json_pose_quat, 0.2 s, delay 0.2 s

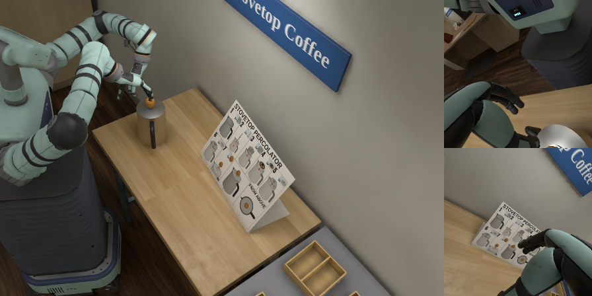R 405 -10 436, 0 0 -100, 100 0 0, 81, tips 13 -10 103, 18 89 104, 3 90 105. L 404 178 304, 6 14 -99, 40 90 15, 44, tips 13 -11 104, 20 -68 105, 5 -68 106. Base. Camera 491 -1012 1390, 14 62 -77, 99 -13 7
{"right": {"position": [0.405, -0.010, 0.436], "rotation": [0.001, -0.707, -0.707, 0.001], "gripper": 0.081, "thumb": [0.013, -0.010, 0.103], "index": [0.018, 0.089, 0.104], "middle": [0.003, 0.090, 0.105]}, "left": {"position": [0.404, 0.178, 0.304], "rotation": [0.014, 0.209, 0.975, 0.073], "gripper": 0.044, "thumb": [0.013, -0.011, 0.104], "index": [0.020, -0.068, 0.105], "middle": [0.005, -0.068, 0.106]}, "base": [0.000, 0.000, 0.000]}

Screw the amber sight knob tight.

{"done": true}
